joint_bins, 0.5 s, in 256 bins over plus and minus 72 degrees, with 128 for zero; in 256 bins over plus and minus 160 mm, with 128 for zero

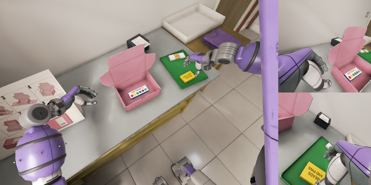R joints 50 81 -37 113 52 -50 43, 483 -381 878, 0 0 -100, 100 -6 0, 68, tips 15 5 124, 21 88 125, 4 88 125, -12 89 121. L joints 72 36 -26 79 84 -72 8, 590 151 952, -23 -60 -77, -93 36 0, 24, tips 15 -27 124, 21 -66 126, 4 -66 126, -13 -66 122. Torso joints 418. Base. Camera 243 101 1453, 44 -24 -87, -56 -83 -6

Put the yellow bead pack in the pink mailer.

123 124 125 124 119 133 132 179 128 128 128 128 128 128 128 128 128 128 128 128 128 128 128 128 128 128 128 62 128 128 128 128 128 128 128 128 128 128 128 128 128 128 128 128
